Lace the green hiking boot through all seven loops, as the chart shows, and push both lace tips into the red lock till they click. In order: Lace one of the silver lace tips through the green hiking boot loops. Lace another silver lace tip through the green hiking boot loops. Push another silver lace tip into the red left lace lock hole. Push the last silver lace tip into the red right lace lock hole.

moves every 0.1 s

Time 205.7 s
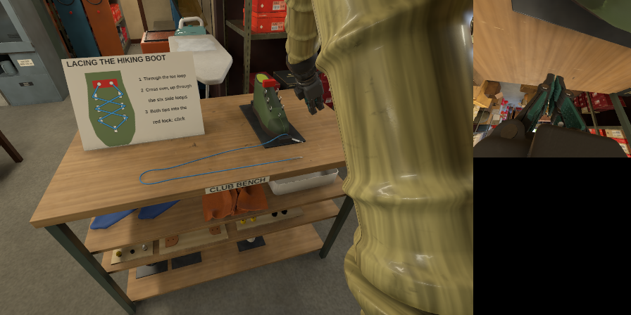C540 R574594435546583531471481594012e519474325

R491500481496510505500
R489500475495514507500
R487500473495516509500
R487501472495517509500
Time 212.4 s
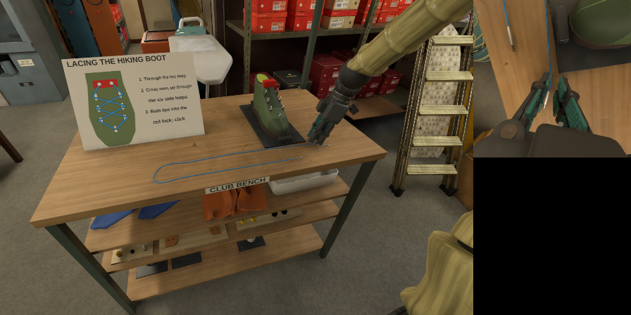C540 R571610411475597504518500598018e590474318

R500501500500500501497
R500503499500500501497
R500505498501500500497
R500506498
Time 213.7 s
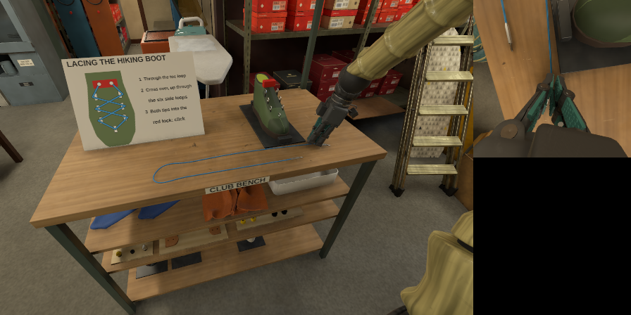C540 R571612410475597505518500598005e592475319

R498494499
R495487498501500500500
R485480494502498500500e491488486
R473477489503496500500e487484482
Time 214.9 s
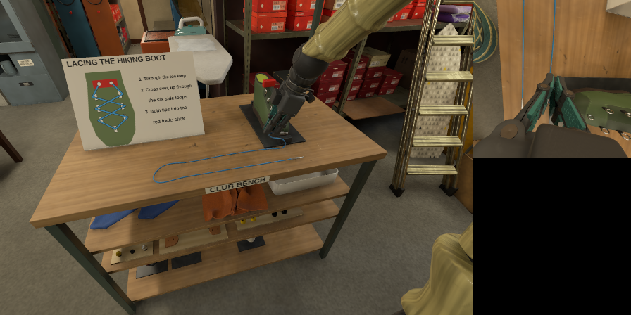C540 R526594400470594516496482598005e575462305

R444493512506493503500
R446493513506492503500
R460493515507493503500e491505513
R477493517506493503500e502506512
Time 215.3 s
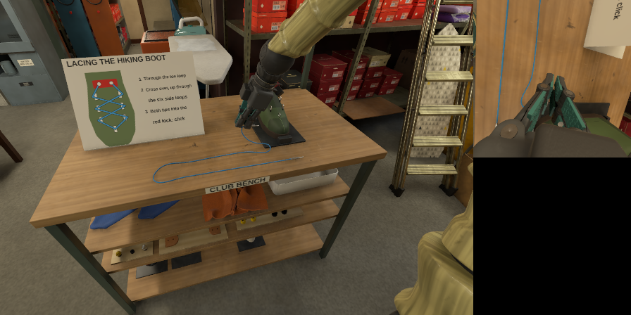C540 R505591406466592521486473595005e568463311

R503492521506493504500e525510511
R526492524506493504500
R538495523505494503500
R539498520504496502500
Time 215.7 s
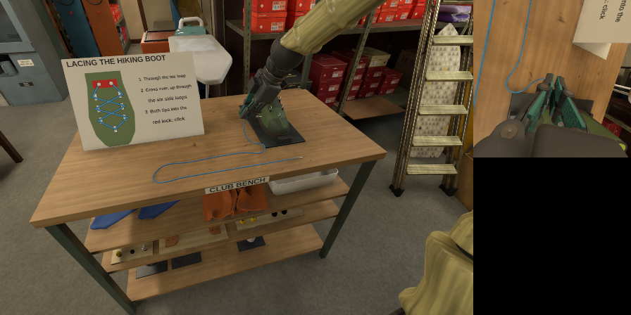C540 R512589415459588524478465591005e582469314

R532502515502498500500
R525504511501499500500
R517504507
R511503504
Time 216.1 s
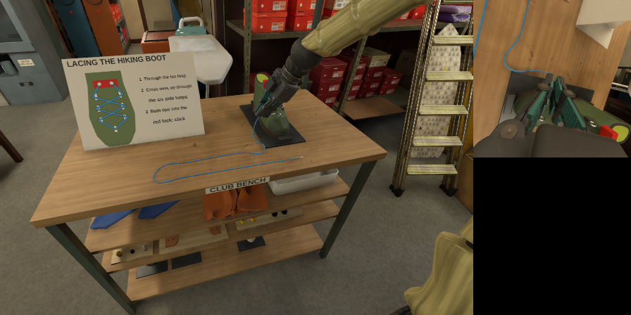C540 R523590420458587525476463590005e593473316

R505500502
hold
hold
hold
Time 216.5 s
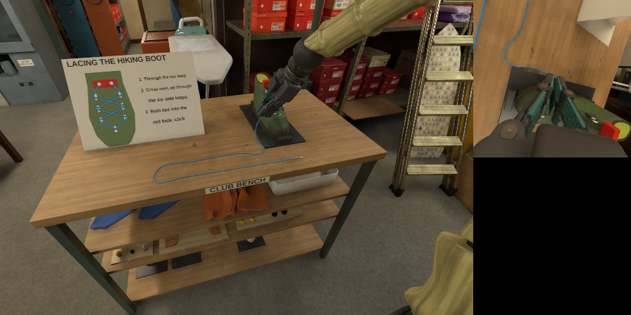C540 R525590421458587525476463590005e593474316

hold
R500501500
R502503501500500499500
R503504502
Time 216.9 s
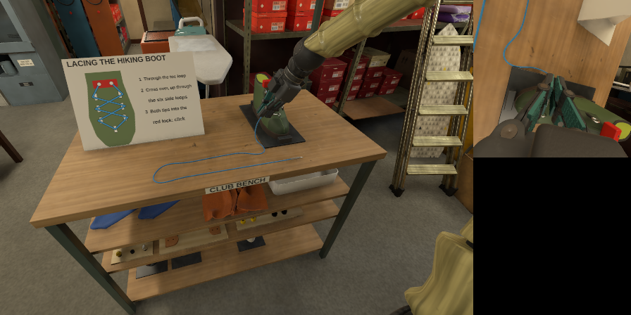C540 R525591421458587525476463590005e593474317

R503503503
R503502502500501499500
R504502502
R504501501501501499500
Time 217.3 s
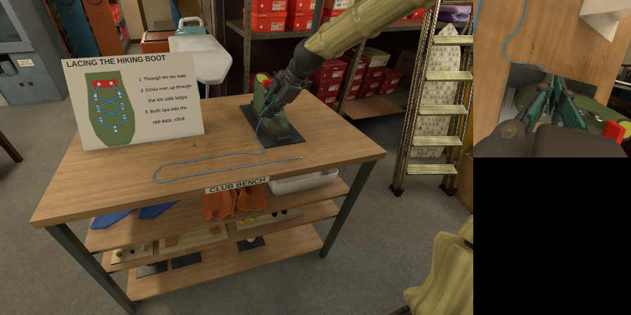C540 R527592422460588525476463590005e593474317

R505501501501500498500
R505500501
R504500502500501498500
R505501502
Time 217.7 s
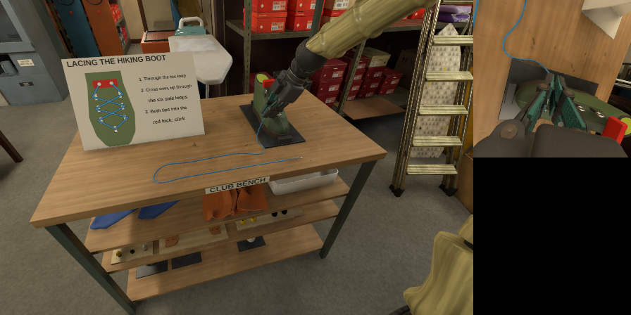C540 R529592423462589526476463590005e591473317

R505501501
R505500501501500499500
R505500501
R504500501500501499500
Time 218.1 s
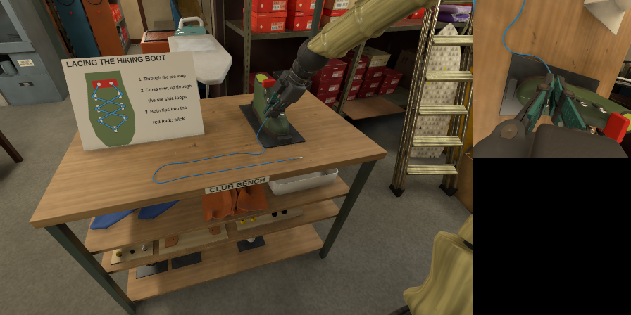C540 R531593424463589527476462590005e592473317

R505500501500501499500
R504500501
R502500500500500499500
hold
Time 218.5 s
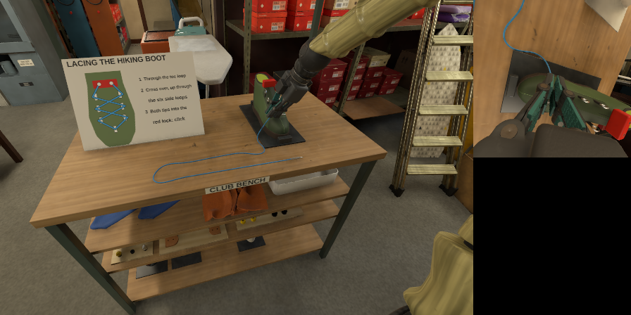C540 R533593424464589527476463590005e591473317

hold
R500500500500500500510
R500500500500500500509
hold
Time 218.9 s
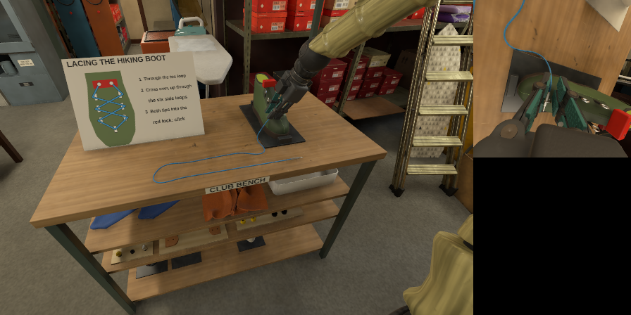C540 R533593424465589527476463590016e591473317

hold
hold
R499496498
R499492496e498496493
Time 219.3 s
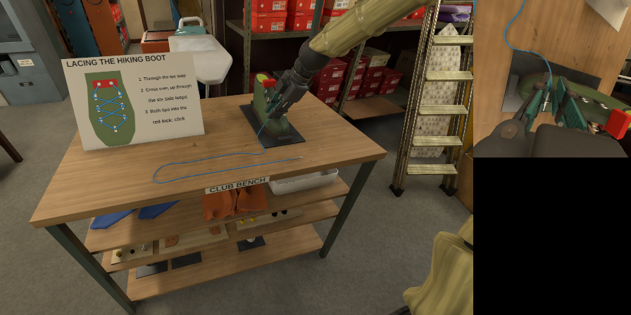C540 R533592424465589527476463590015e591473316

R499489495e498495492
R499490496e500495493
R500494498e500497496
Re500499499
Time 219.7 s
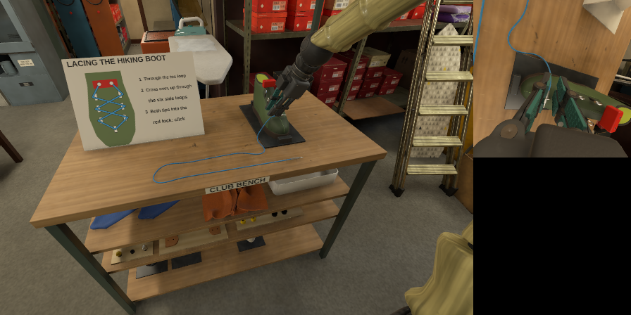C540 R533589422465589527476463590015e590471313

hold
hold
R506500501502502496500
R513500503503505492500
R517500504504507488500
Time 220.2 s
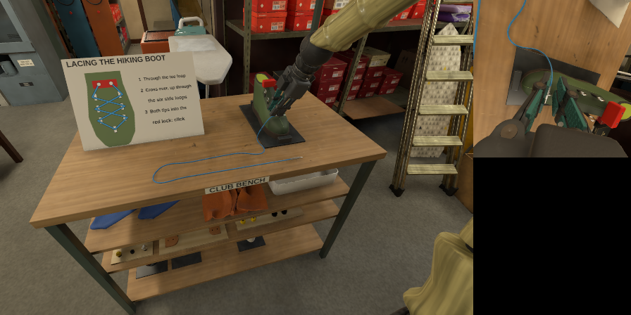C540 R536589423470591530477462590015e585468312

R520501505505508485500
R522503505505508484500
R520504505505508485500
R512508506504506490500
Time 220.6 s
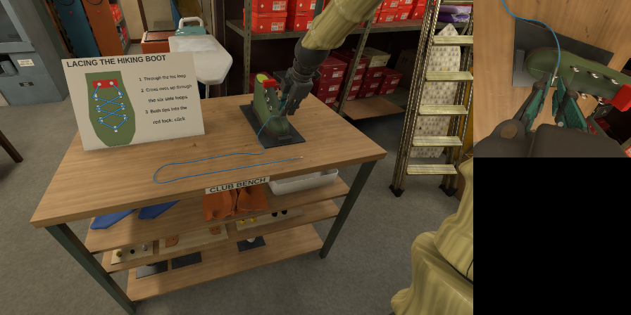C540 R545590425494592539479461590015e561462310

R503511506502503495500
R501512505
R500510503
R499508503500500499500
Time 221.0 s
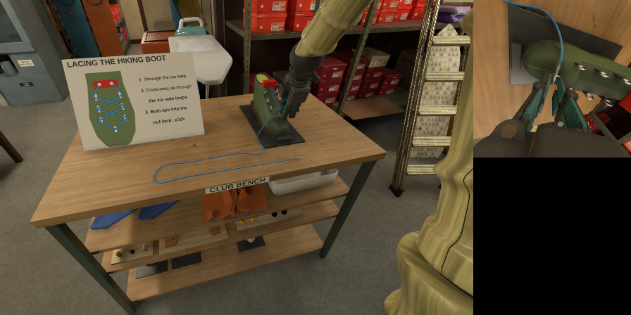C540 R546594428499591541480460589015e554463313

hold
R499503501500500499485
hold
hold
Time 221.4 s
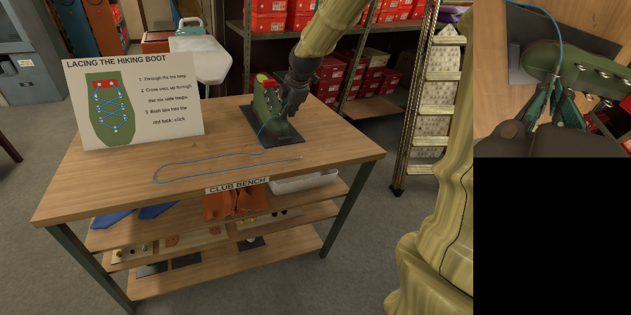C540 R546594428499591541480459589006e554463313

hold
hold
hold
R500502501500501497500
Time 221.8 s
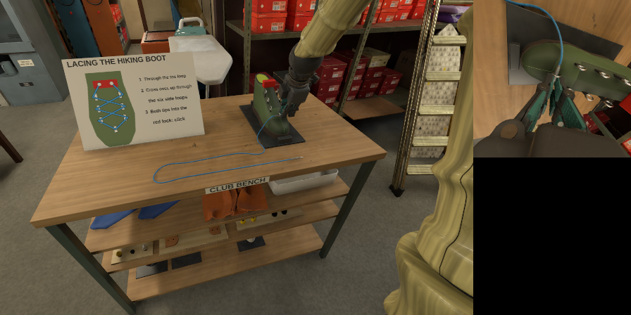C540 R546594428499591541479460589005e554463313

R501500501501501494500
R503498501502501489500
R506496501504501485500
R506492502505501483500e423506492
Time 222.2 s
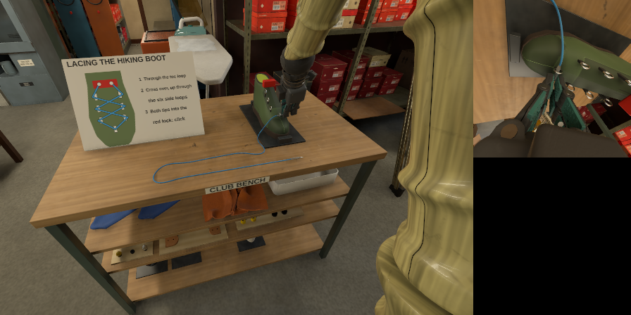C540 R548593428515588545474460588005e537463312

R507490502505501483500e423511492
R511489504504500484500e438513494
R517490506503499486500e456512498
R526495508498499490500e485509509
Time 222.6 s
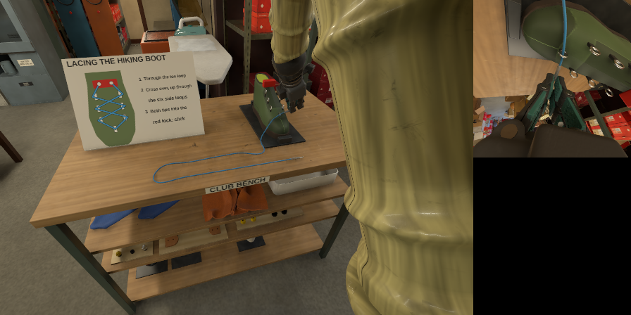C540 R554589430533581549464463586005e512467310

R533501510493501494500e513506519
R541511513488503498500e536507530
R545519514485504501500e548511538
R545525515485504503500
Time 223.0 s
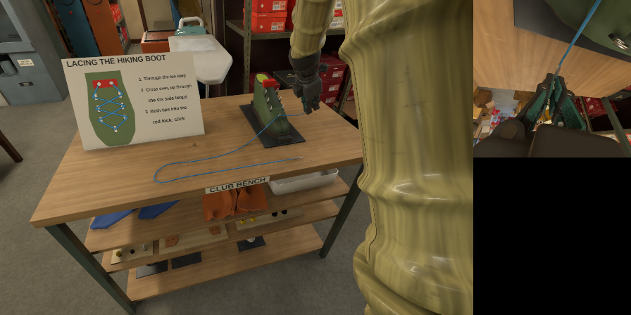C540 R572594436536588531468481593005e525471322

R542529514486504503500
R537530511487504502500
R529528509488503502500
R515522505492502502500
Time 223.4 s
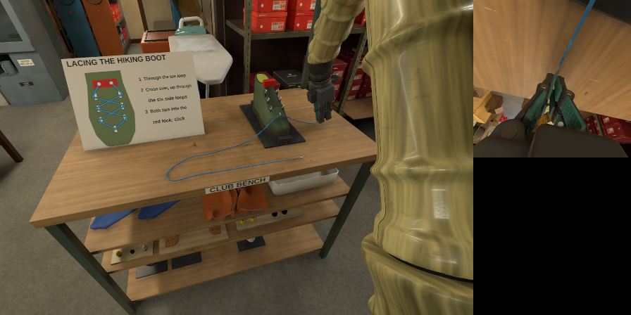C540 R586607440533594511473498596005e543480338

R503516501496501501500
R495510499
R493505498
R496502499500500500500
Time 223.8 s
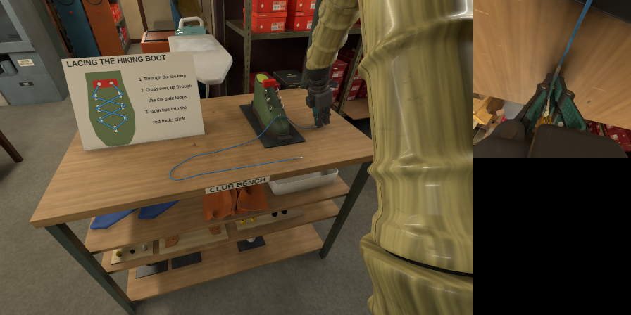C540 R585611440533594509474500597005e545484342

R499501499500501500512
hold
R499500500500500500500
hold
